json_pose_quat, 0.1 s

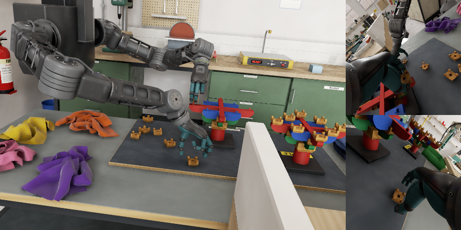R 617 -137 57, 0 0 -100, 94 34 0, 70, tips 15 4 124, 24 89 125, 7 89 125, -10 40 66. L 558 84 197, 0 0 -100, -17 98 0, 32, tips 15 -22 124, 24 -68 125, 7 -69 125, -10 -43 56. Base. Camera 783 -1106 549, -24 91 -34, 96 28 7
{"right": {"position": [0.617, -0.137, 0.057], "rotation": [0.002, -0.576, -0.818, 0.001], "gripper": 0.070, "thumb": [0.015, 0.004, 0.124], "index": [0.024, 0.089, 0.125], "middle": [0.007, 0.089, 0.125], "ring": [-0.010, 0.040, 0.066]}, "left": {"position": [0.558, 0.084, 0.197], "rotation": [0.001, -0.087, 0.996, 0.000], "gripper": 0.032, "thumb": [0.015, -0.022, 0.124], "index": [0.024, -0.068, 0.125], "middle": [0.007, -0.069, 0.125], "ring": [-0.010, -0.043, 0.056]}, "base": [0.000, 0.000, 0.000]}

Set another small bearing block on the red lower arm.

{"left": {"position": [0.558, 0.084, 0.190], "gripper": 0.017, "thumb": [0.016, -0.033, 0.122], "index": [0.023, -0.064, 0.124], "middle": [0.006, -0.064, 0.124], "ring": [-0.010, -0.042, 0.056]}}
